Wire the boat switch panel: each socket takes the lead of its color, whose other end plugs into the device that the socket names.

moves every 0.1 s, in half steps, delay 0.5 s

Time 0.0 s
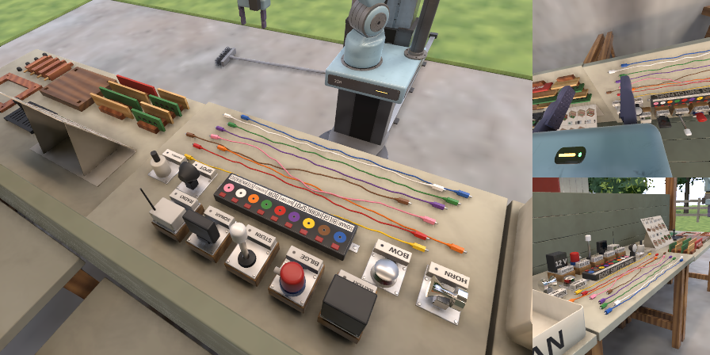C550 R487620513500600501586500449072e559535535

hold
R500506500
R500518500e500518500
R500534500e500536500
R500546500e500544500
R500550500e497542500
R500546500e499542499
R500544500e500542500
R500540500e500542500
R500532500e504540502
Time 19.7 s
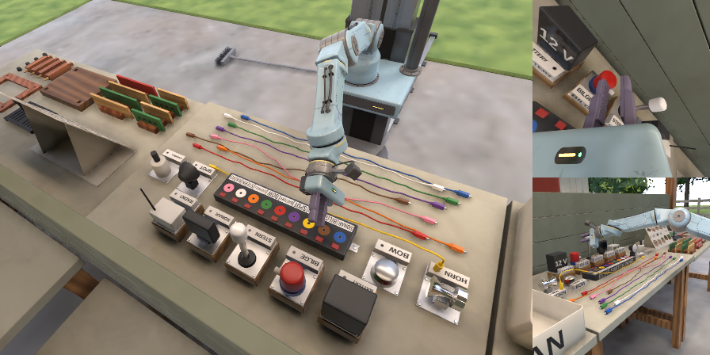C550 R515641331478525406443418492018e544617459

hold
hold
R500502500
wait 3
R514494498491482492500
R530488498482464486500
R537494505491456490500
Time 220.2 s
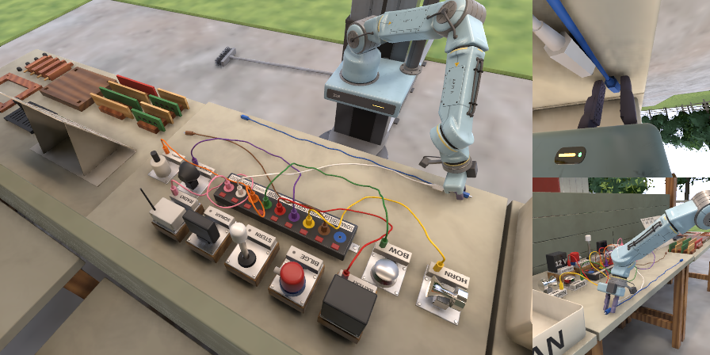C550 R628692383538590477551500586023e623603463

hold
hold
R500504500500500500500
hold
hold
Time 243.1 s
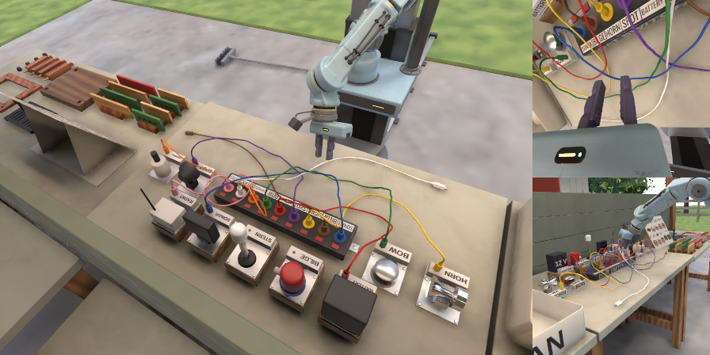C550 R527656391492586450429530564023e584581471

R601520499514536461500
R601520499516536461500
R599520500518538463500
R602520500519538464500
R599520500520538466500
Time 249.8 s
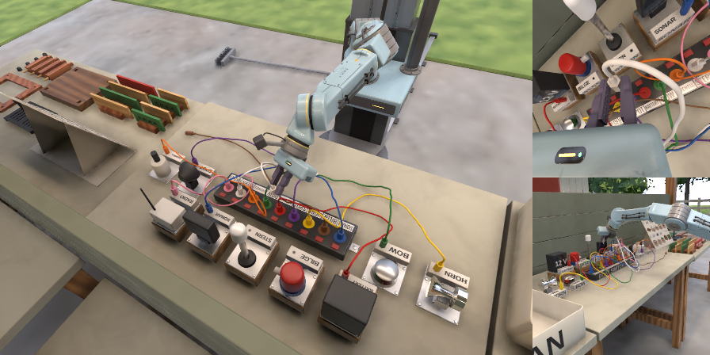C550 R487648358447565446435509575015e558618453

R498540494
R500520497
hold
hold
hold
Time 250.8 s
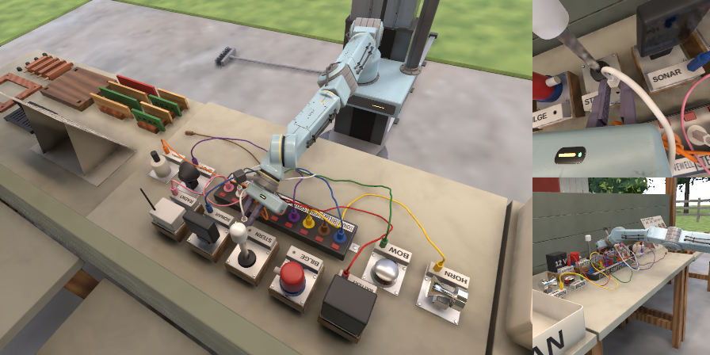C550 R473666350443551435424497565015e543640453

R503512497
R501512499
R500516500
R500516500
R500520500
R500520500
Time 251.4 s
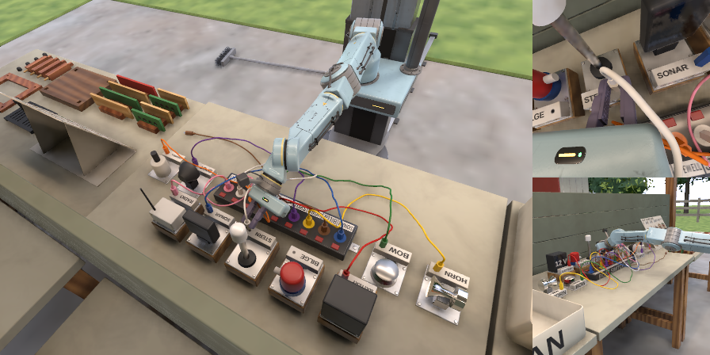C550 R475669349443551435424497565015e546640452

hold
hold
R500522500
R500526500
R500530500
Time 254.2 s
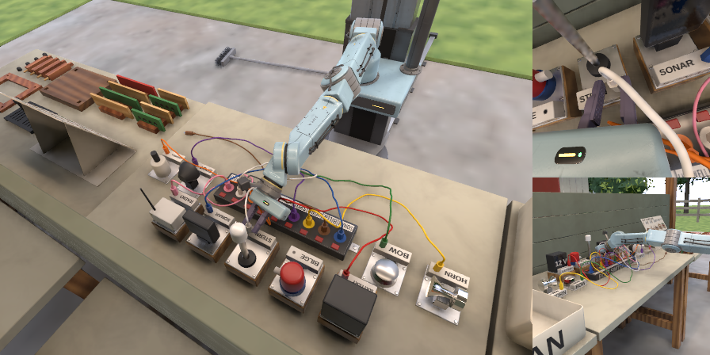C550 R475672349443551435424497565023e546642452

R532460517510500491500
R544456525519500483500
R558448542528500475500
R563444559536500468500
R545452578542494468500
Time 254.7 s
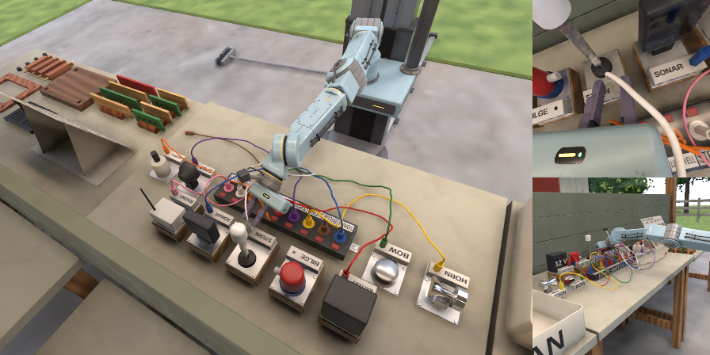C550 R476666351443551435424497565023e549635451

R515466589543486476500
R479482585539476490500
R453494577534464499500
R435502574531458505500e437486535
R428500575526456509500
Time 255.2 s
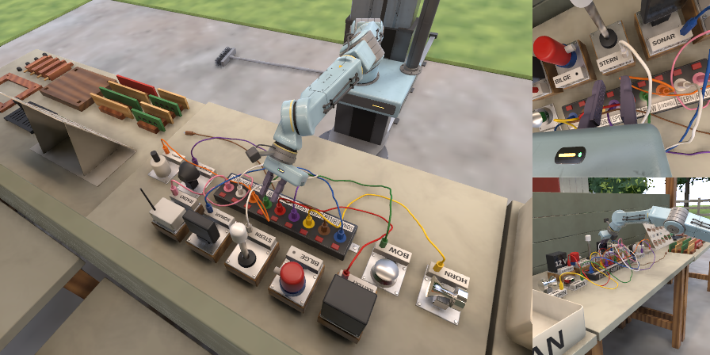C550 R490651364459578453422497563023e558613455

R429500579526456509500
R430504581526456509500
R430506581525456507500
R431508582525454507500
R433512584526456509500
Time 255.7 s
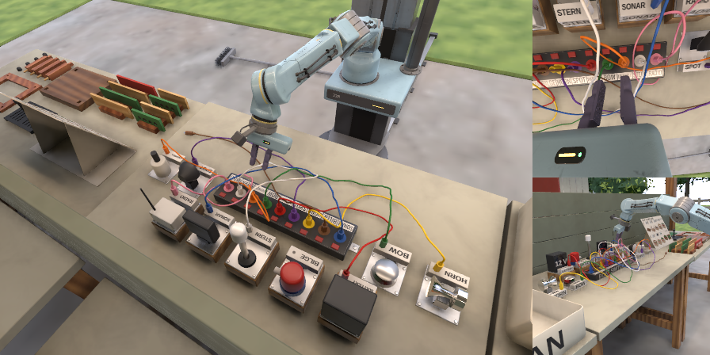C550 R477649385472591468407482532023e545605463

R433512587526456509500
R431512588526456509500
R431514588526456509500
R435514587526456509500
R434512588526454509500
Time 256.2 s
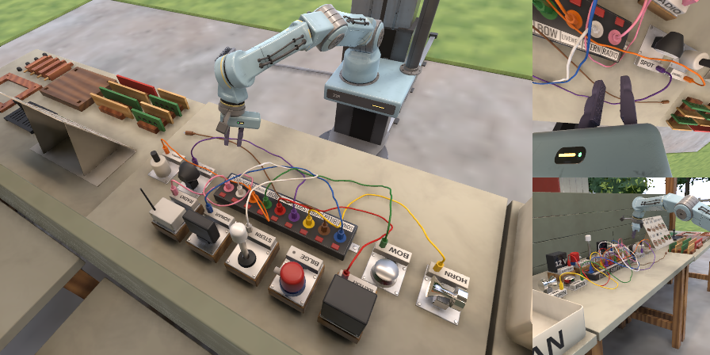C550 R460650405476595478404474490023e535605470

R432512590526454509500
R433512587525456510500
R434512585525456510500
R434514588526456509500
R434522583526456509500
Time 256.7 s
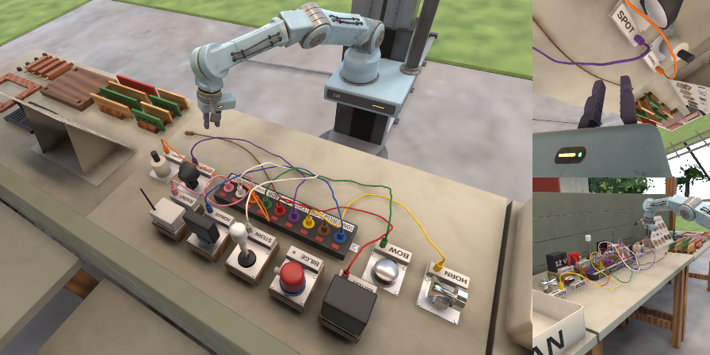C550 R442654429475597492420475446023e524606478

R433536575526456509500
R442562552525456510500
R454586527522460507500
R473586505515476505500
R486572499
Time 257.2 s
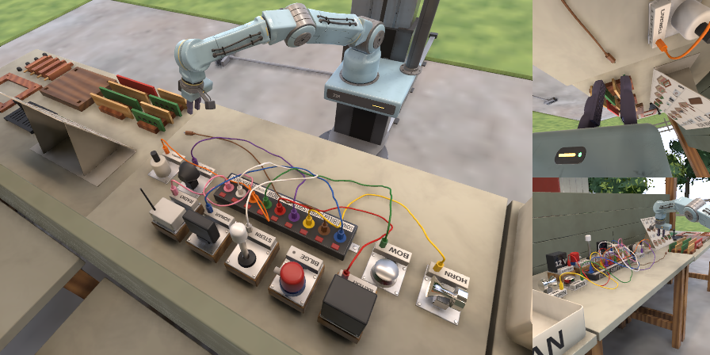C550 R424657452469595504451487414023e514608486

R496548496
R499534499
R499518499
hold
hold
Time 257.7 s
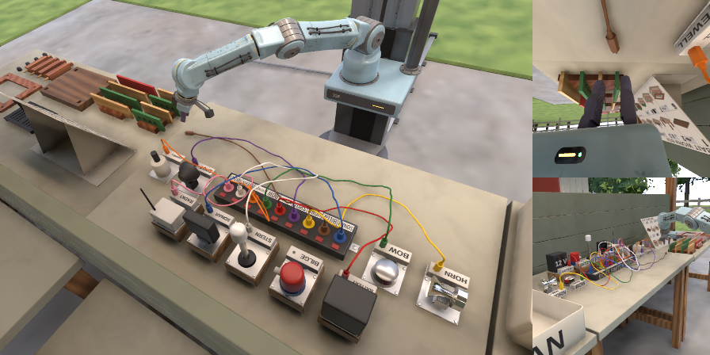C550 R412677462462592510481503402023e506621488

hold
R503518500
R506536500
R506544500
R503536500499502499500
R500528500
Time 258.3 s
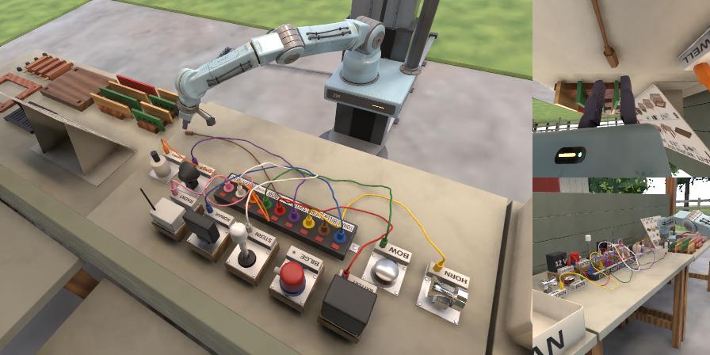C550 R411682461462592510481502402023e506623487

R499520499500500500500
R500510500
hold
hold
R500500500500500500477
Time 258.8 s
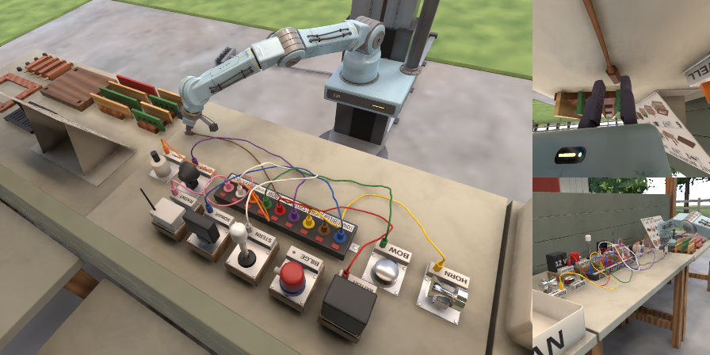C550 R412690462463592510480502402023e506627485

hold
hold
hold
hold
hold
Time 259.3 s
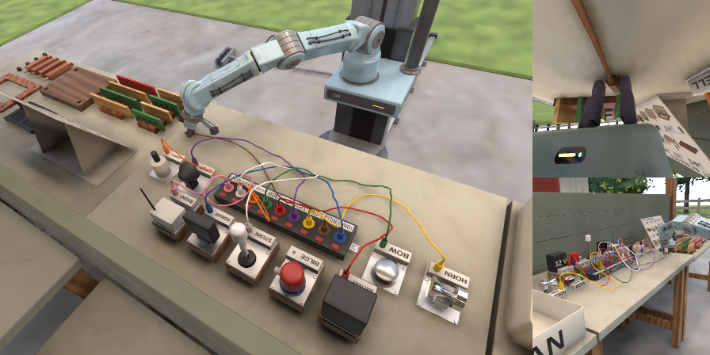C550 R412692462462592510480502402023e506627485

hold
hold
R501476499
R503450500496502498500
R510416502489510494500
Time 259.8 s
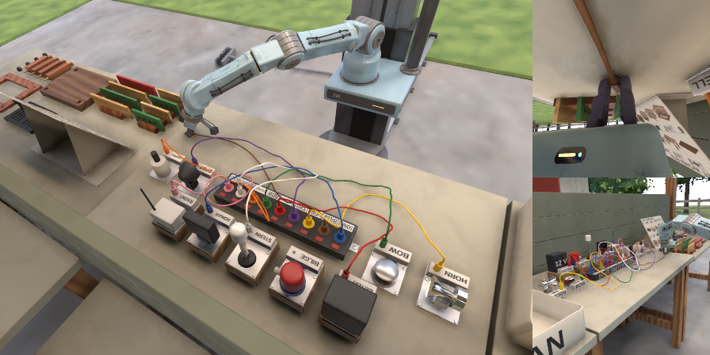C550 R412692462462592510480502402015e506627485

R518400505481516488500
R530386500475520484500
R542388487473522481500
R558414454471524480500
R571444423471524480500
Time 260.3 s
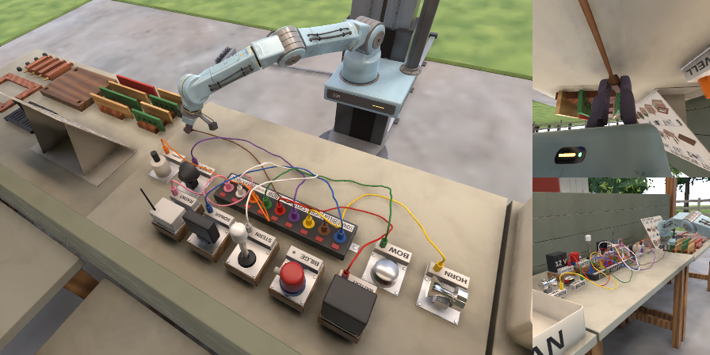C550 R413685462463593508479500402015e507624486

R585468406471524480500
R593482409473522481500
R600488414473522481500
R604488418473522481500
R602486420473522481500
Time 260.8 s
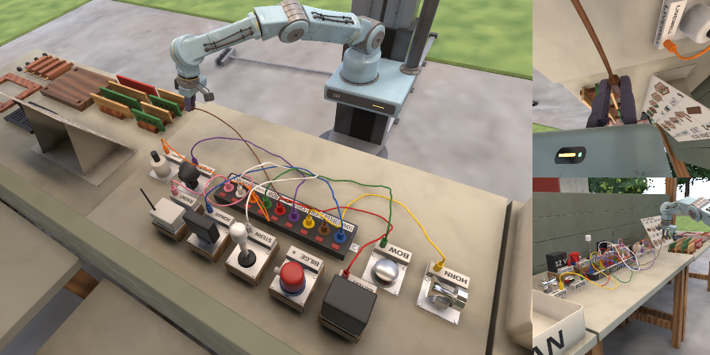C550 R424659456478597492458483411015e510608492

R602486420473522481500
R600486417473522481500
R598486415474522483500
R593486412474522483500
R590486409474522483500
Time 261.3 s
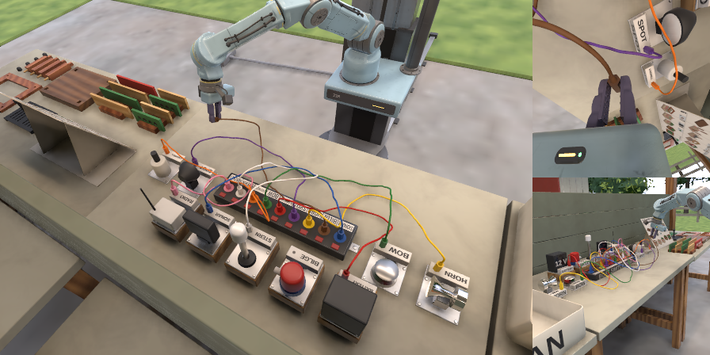C550 R450654432490595471436471429015e525594486

R586484404473522481500
R584484401473522481500
R575484398471522483500
R569482394473522484500
R560484387474522483500
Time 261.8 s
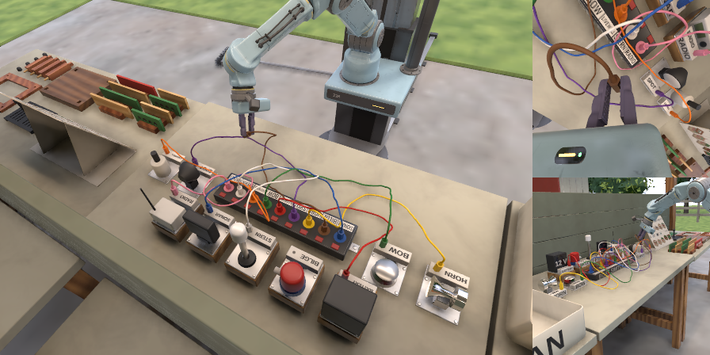C550 R476650409496586450418468452015e541584482

R551484383474522483500
R536486377471522483500
R523488378473522484500
R508494391475520484500
R498498408478518487500
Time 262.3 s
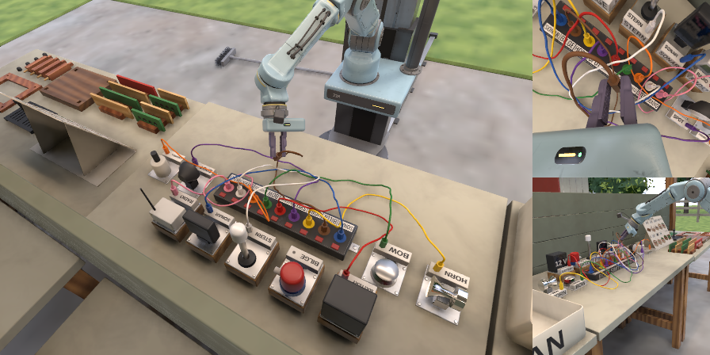C550 R497646382496572431406473478015e551584476

R489504419479516489500
R488538423477518489500
R483574432474522486500
R486584454481514490500
R489576475492506497500
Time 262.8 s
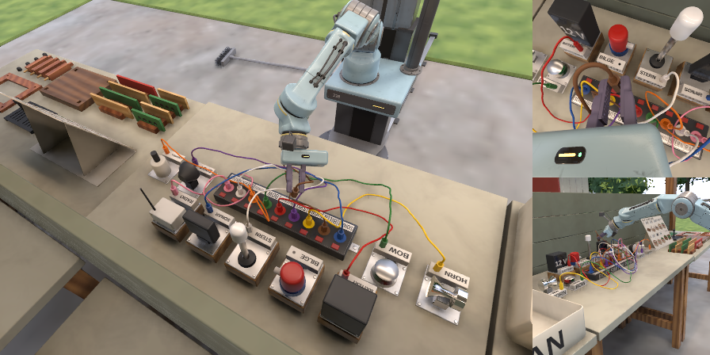C550 R504644351490555417401486503015e554600463

R491556490
R495540494
R496522498
hold
R500500500
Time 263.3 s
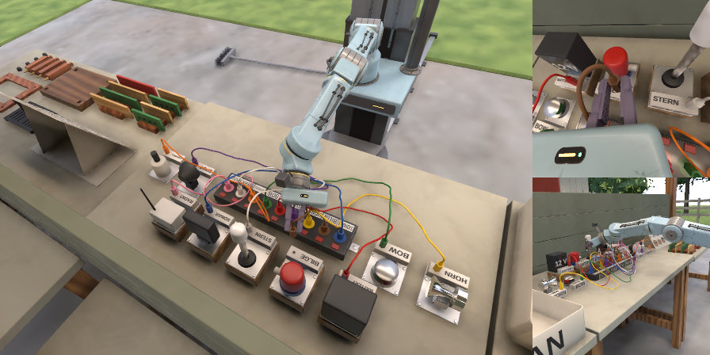C550 R502660334482541410402499519015e548632452

hold
hold
R503514495
R508526491
R506528492
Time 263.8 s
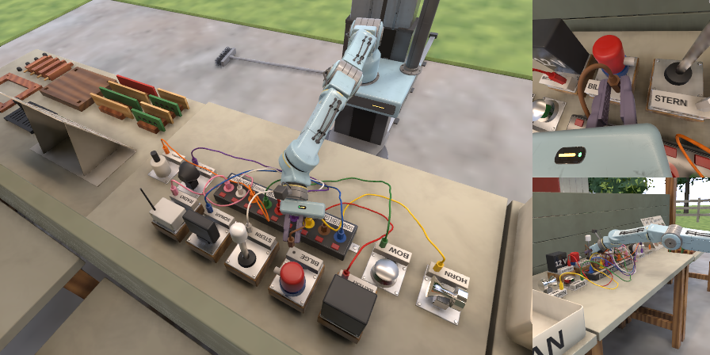C550 R501665333482541411402499519015e547637452

R502516496
R499514499
R499518499
R500518497
R500522497
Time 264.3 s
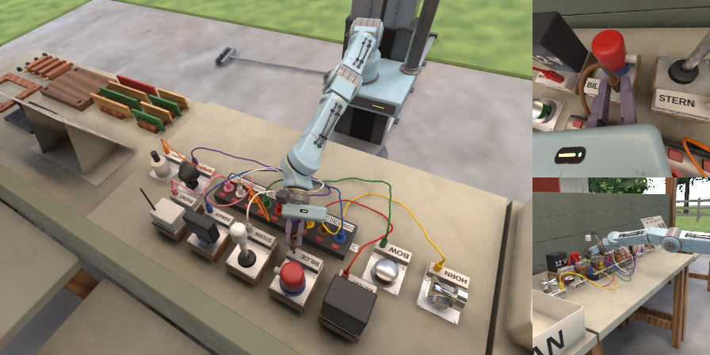C550 R503669332482541411402499519015e547641452

R499522499
hold
hold
R499524501503500503500
R499528501
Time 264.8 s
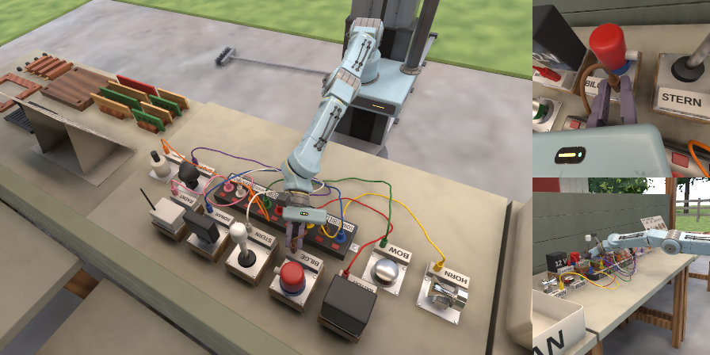C550 R503671332483540410402500519015e546644452

R497532500
R497536500
hold
hold
R497542500
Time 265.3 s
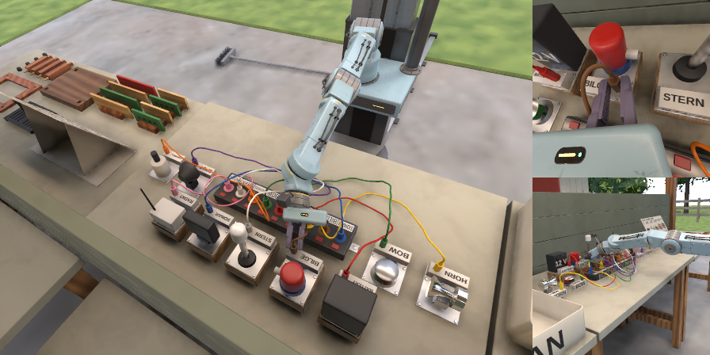C550 R503671332482539410402499519015e546644451

R497548500
hold
hold
hold
R499530501
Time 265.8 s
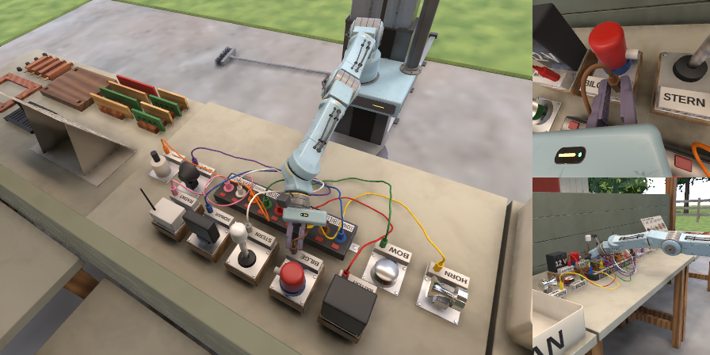C550 R503672332483539410402500519015e546645452

R499522501
R499510501
R499500501
R499496501
hold
hold
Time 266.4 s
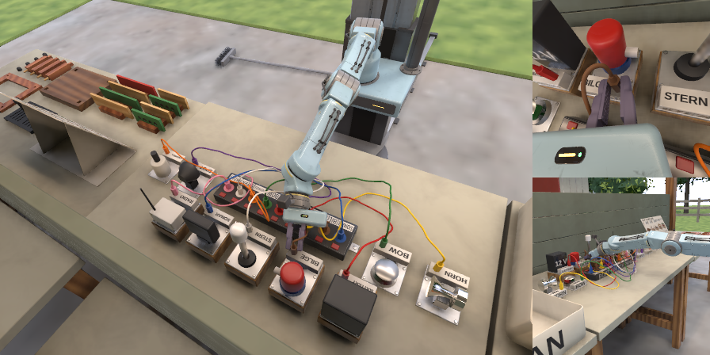C550 R503673332482539410402500519015e546645451

R499496501500500503510
R499496501500500503508
hold
hold
R500504500
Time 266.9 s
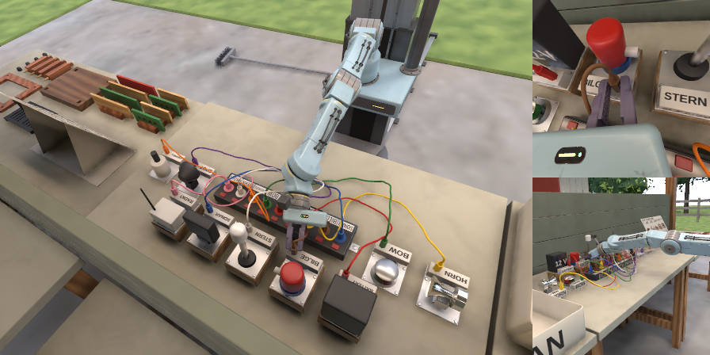C550 R503673332482541410402499519015e546644451

R499504501
R496504504
R495502515
R503498524
R510494526501498501500
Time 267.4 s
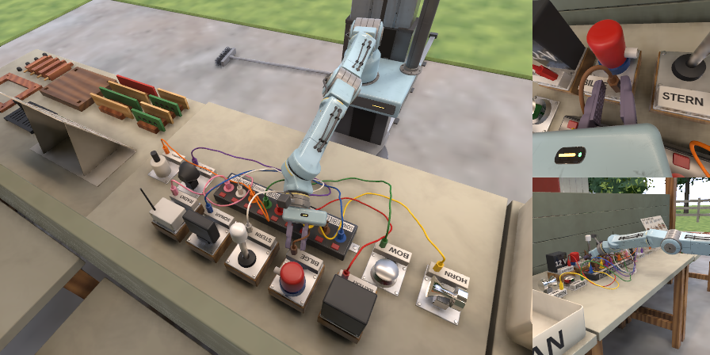C550 R503672332482541411402499519023e547642451

R506490524508498500500
R497482527516498497500
R494476527520500496500
R493476531524500494522
R498468542534500494500
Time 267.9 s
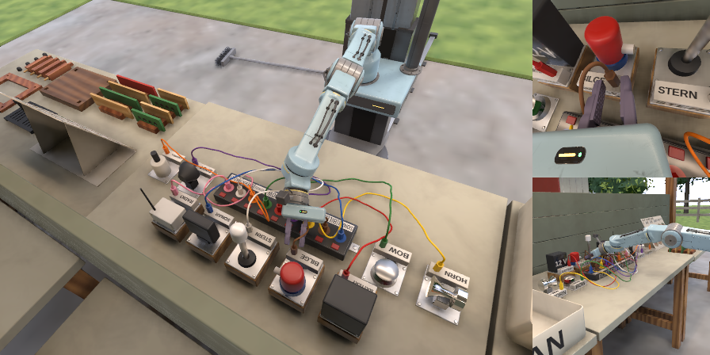C550 R502672335482541410402499519023e548633452

R501458558543500491500
R508450576549502492500
R515448589552502489500
R517440592539500492500
R512432589523500496500
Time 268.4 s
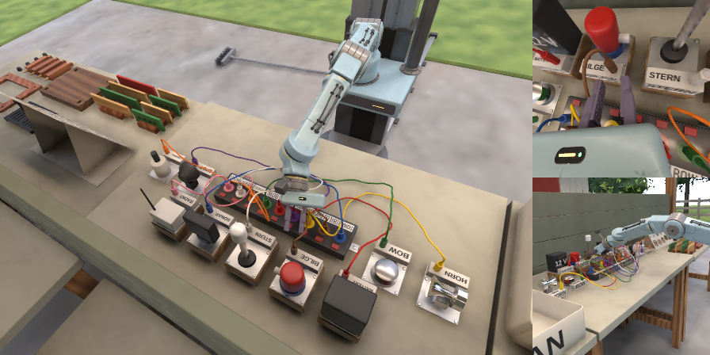C550 R502667343484554417402499519023e551622454

R521448583511500498500
R526476581
R532494581504498499500
R534496593
R536494604504500499500
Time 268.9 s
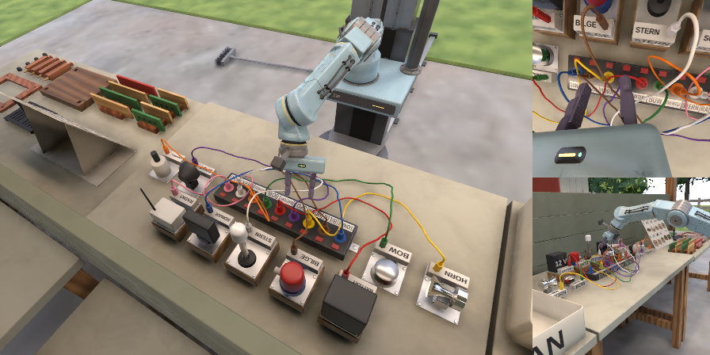C550 R503654363488583446402498519045e556607458

R537494598
R531496583
R521498559
R513496542
R507498520
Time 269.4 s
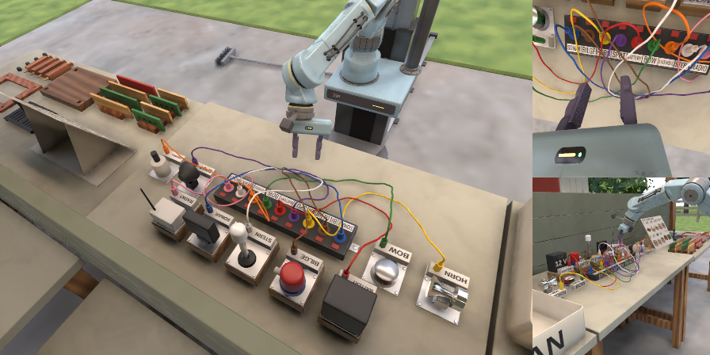C550 R510646386489586451402498519045e569583471

hold
R500500500
hold
hold
hold
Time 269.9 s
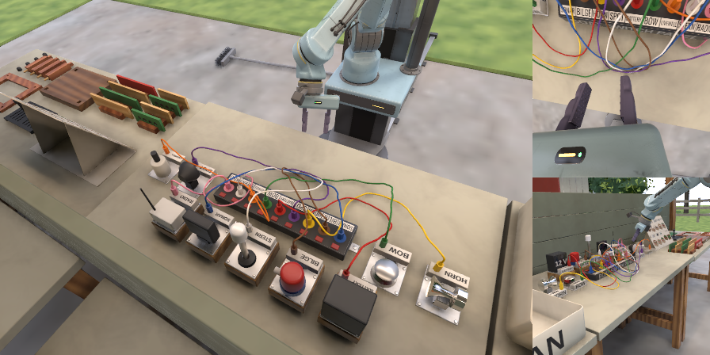C550 R517644406489587452402498519045e577569485

hold
hold
hold
hold
hold
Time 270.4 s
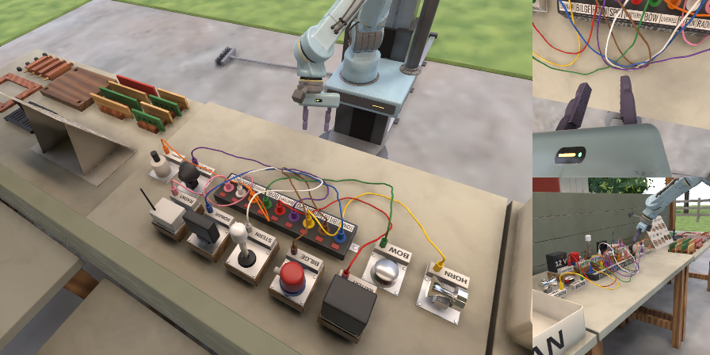C550 R517644407489587452402498519045e577569485

hold
hold
hold
hold
hold
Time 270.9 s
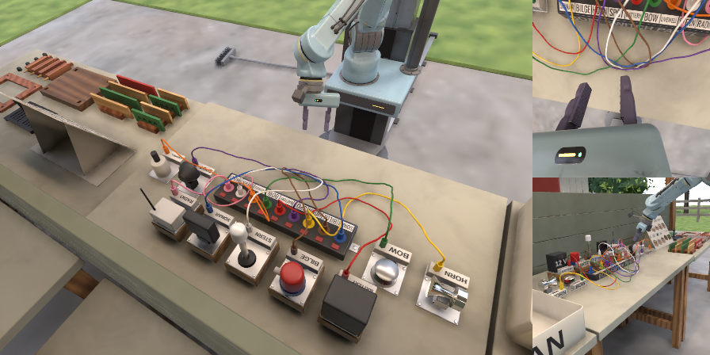C550 R517644407489587452402498519045e577569485

done
